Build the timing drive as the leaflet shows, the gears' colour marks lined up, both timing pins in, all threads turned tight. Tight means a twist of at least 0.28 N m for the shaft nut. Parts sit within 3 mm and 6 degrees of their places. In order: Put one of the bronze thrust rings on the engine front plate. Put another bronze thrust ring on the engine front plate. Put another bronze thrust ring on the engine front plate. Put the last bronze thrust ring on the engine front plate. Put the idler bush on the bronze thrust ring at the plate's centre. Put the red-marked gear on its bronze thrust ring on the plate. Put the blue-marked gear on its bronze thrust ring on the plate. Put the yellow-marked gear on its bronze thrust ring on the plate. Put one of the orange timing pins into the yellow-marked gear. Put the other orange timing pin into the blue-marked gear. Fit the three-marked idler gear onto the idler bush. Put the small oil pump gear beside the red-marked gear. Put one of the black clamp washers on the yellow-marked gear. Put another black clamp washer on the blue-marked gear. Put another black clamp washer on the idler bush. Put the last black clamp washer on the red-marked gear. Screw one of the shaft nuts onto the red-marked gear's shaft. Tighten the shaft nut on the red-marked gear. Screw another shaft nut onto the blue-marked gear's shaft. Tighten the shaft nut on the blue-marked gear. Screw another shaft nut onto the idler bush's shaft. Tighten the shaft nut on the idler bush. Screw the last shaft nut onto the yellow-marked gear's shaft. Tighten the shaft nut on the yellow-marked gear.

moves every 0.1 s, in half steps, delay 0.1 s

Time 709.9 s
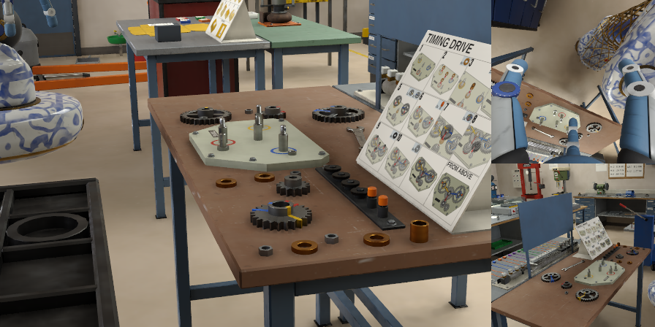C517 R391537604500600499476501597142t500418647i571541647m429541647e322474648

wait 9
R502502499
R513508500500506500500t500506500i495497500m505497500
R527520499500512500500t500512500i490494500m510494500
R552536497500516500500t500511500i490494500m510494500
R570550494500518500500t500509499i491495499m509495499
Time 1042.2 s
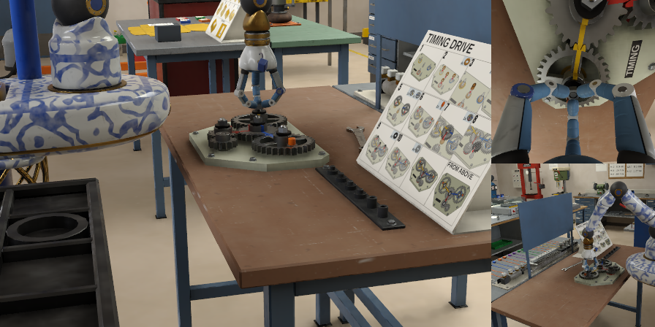C517 R503599696500600500412500548014t500485631i513507632m487507632e457471681

R500500500500616500500i493496495m508495495
R500500500500614500500t500505497i492496495e477516538
R500502500501614502500
R500502500501614502500
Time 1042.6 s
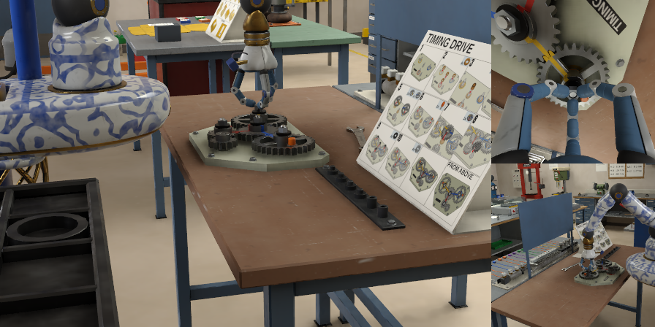C517 R503599696500600500476500597014t500485632i513507632m487507632e452473688

R500500500500614500500e475520536
R498500501500614500500
R498500501500616500500
R500502500500614500500e478524533
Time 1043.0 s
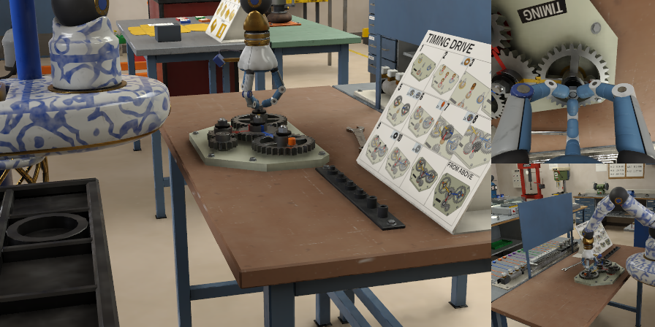C517 R503599696500600500556500583014t500485632i512507632m486507632e447477695

R500502500500614500500
R500502500500614500500e478528533
R498502501500616500500
R498500501500614500500
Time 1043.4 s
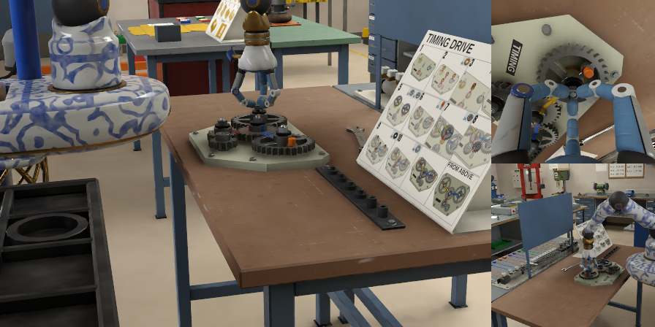C517 R503599696500600500599500514014t500485632i513507632m487507632e443482702

R498500501500614500500e482530528
R498502501501614502500
R499502503500614500500e483528523
R498500501500614500500e483530523
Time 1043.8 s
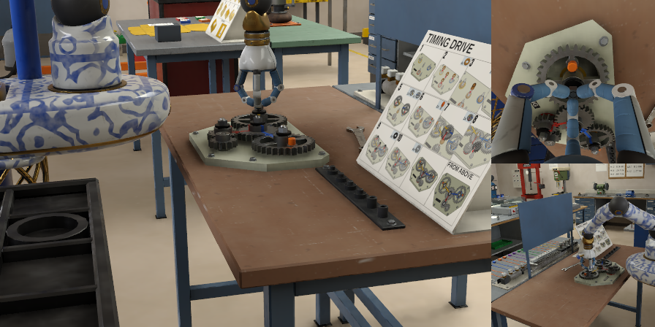C517 R503599696500600500577500436014t500486631i512508632m487507633e439488708

R498500501500616500500
R499502503500614500500e486530520
R499502503500614500500
R499502503500614500500e488526515
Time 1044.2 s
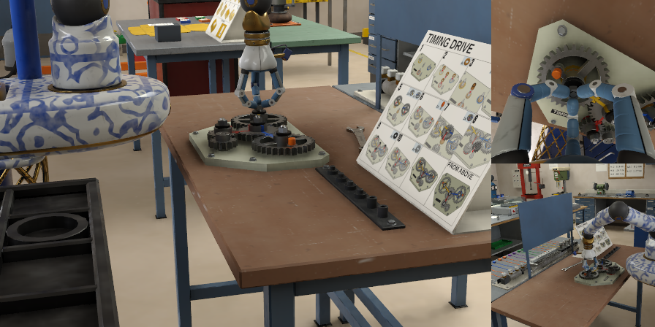C517 R503599696500600500503500400014t500486631i513508632m487507632e436494712

R499502503501610502500t500503498i495496496m507496495e488526515
R499500503501586502500t500501500i498498499m502498499
R499500503500554500500t500499500i500501500m499500500
R498502501500510500500t500498500i500501500m498501500
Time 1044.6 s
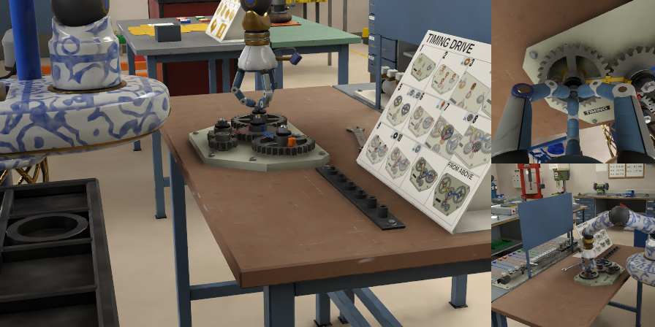C517 R503599696500600500434500425014t500486631i514508632m487507632e434499715

R498502501500470500500t500497500i501501499m497501500
R500502500500430500500t500497500i502501500m497502500e504490494
R500502500500402500500t500496500i504502500m496503500
R500500500500388500500t500496500i504502500e511478488
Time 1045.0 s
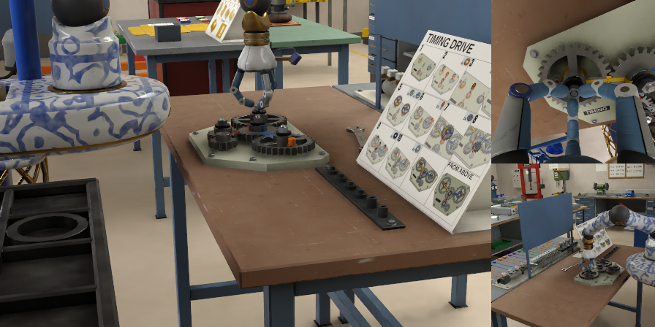C517 R503600696500600500447500415019t500483631i515510632m485508632e434498714

R502498499500386500500t500497501i504501501
R499500498499386498500i502500501
R499500498499386498500i500500501e511474483
R499500498500386500500i499500500
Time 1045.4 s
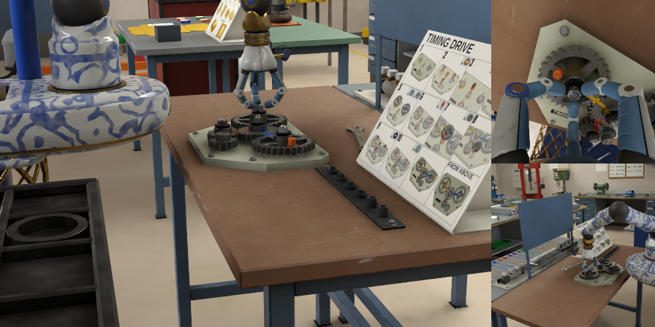C517 R503600696500600500526500403027t500479632i519511633m482511632e437492711

R500500500500384500500e516476479
R502498499500384500500
R500498500500386500500
R502498499500386500500e517474475
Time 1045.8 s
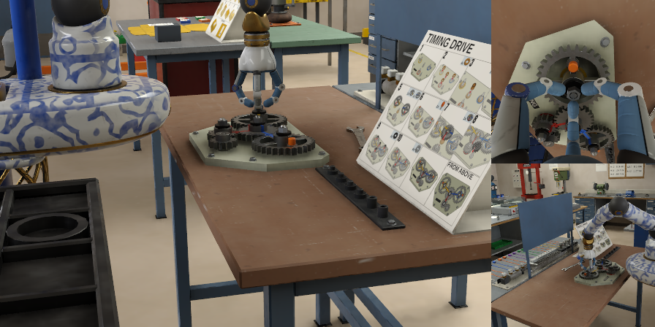C517 R503600696500600500589500455027t500479632i519511633m482511632e440487706

R502500499500386500500
R500500500500384500500
R499500498500384500500e518476472
R499498498500386500500
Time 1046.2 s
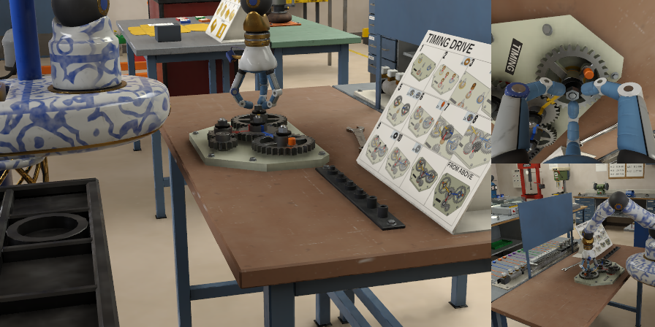C517 R503600696500600500593500536027t500479632i519511633m482511632e444481700

R500500500499386498500
R500500500500386500500e521480469
R499500498500386500500
R500498500500384500500
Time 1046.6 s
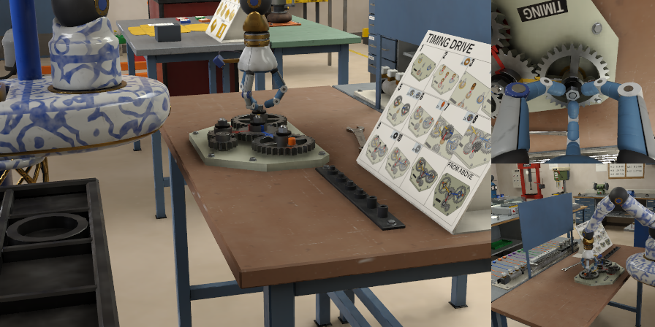C517 R503600696500600500536500593027t500479632i519511633m482511632e449477694

R500498500500384500500e521484469
R500498500500386500500
R500500500500386500500
R499500498500386500500
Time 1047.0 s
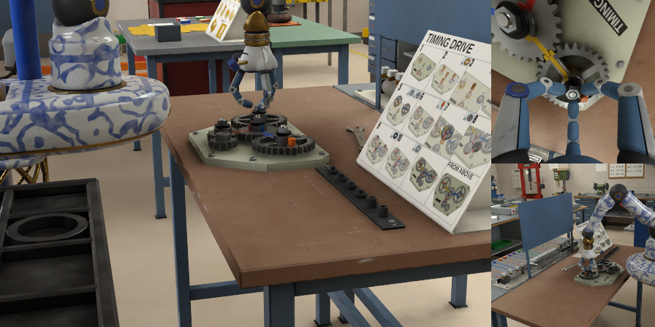C517 R503600696500600500454500589027t500479632i519511633m482511632e453473687

R499500498500392500500t500503500i497498500m502499500e518492472
R500500500500416500500t500505500i495497500m504497500
R500500500500444500500
R500500500500472500500t500504500i495497499m504497500
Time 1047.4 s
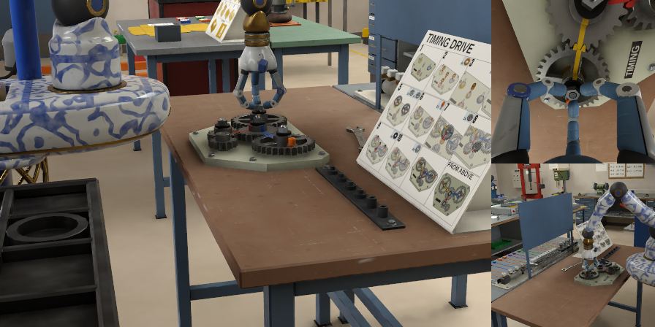C517 R503600696500600500406500534022t500481632i516510633m483510632e457471681

Rt500504500i495497499m504498500
Rt500499500i499499500m501500500
Rt500501498i496498497m503498497
R500500500500504500500t500504496i493496494m506496495
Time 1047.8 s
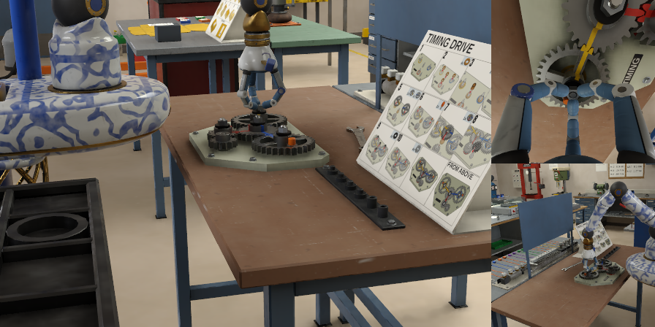C517 R503600696500600500402500522016t500483633i514508633m486508633e458471680

R500500500500518500500t500506496i491495493m508495494
R500498500500540500500
R500500500500572500500i492495495
R500500500500600500500e480508533
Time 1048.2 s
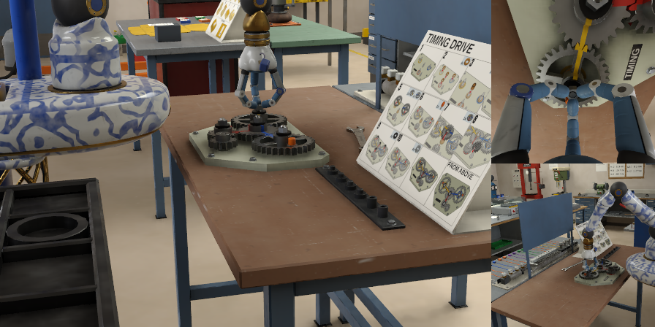C517 R503600696500600500409500541014t500485631i513507632m487507631e457471681

R500500500500612500500
R500500500500614500500
R500500500500614500500e475516536
R500500500500616500500
